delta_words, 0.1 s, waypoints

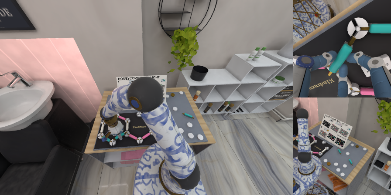R -189 678 271, 5 100 -7, -55 9 83, 18, tips 0 -19 147, 12 10 145, -13 10 145. Base. Head -4 47. Camera 748, 0 73 68, 100 0 0

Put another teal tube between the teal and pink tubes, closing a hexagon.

R left 8 down 9 near 1 ccw 1 tipleft 1 close 14t500508497i496494497m504495497 B500499500 E499500
